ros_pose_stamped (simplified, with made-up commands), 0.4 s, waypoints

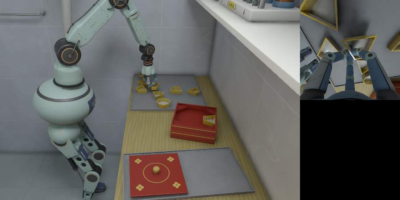R 418 209 54, 8 4 -100, 78 -62 4, 0, tips 0 -6 145, 9 5 146, -5 2 146. Base. Camera 392 -1236 773, 2 87 -50, 100 -1 1
pose: {position: {x: 0.4183, y: 0.2090, z: 0.0539}, orientation: {x: 0.899, y: 0.437, z: 0.045, w: 0.001}}
gripper: {position: 0.0000}
thumb: {thumb_x: 0.0000, thumb_y: -0.0063, thumb_z: 0.1453}
index: {index_x: 0.0085, index_y: 0.0050, index_z: 0.1459}
middle: {middle_x: -0.0052, middle_y: 0.0025, middle_z: 0.1458}
base: {forward: 0.0000, left: 0.0000, turn_left: 0.000}

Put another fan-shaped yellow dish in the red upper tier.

pose: {position: {x: 0.4426, y: 0.1759, z: 0.1188}, orientation: {x: 0.918, y: 0.393, z: 0.046, w: 0.004}}
gripper: {position: 0.0243}
thumb: {thumb_x: 0.0000, thumb_y: 0.0144, thumb_z: 0.1315}
index: {index_x: -0.0184, index_y: -0.0110, index_z: 0.1237}
middle: {middle_x: 0.0216, middle_y: -0.0125, middle_z: 0.1229}
